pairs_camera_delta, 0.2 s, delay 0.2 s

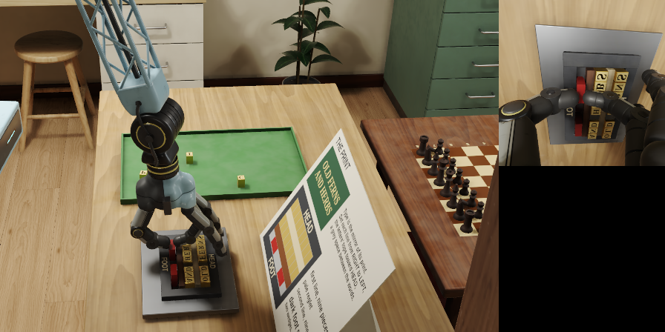R -153 157 1552, 4 84 55, 99 -11 9, 4, tips 0 -16 158, 30 95 176, 0 11 161, -30 95 176. Camera 1030, 3 -84 -55

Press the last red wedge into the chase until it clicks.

position x=+0 y=-3 z=-2 grip=+13 thumb thumb_x=+0 thumb_y=-7 thumb_z=+0 index index_x=+0 index_y=+13 index_z=-7 middle middle_x=+0 middle_y=+8 middle_z=+0 ring ring_x=+0 ring_y=+12 ring_z=-6
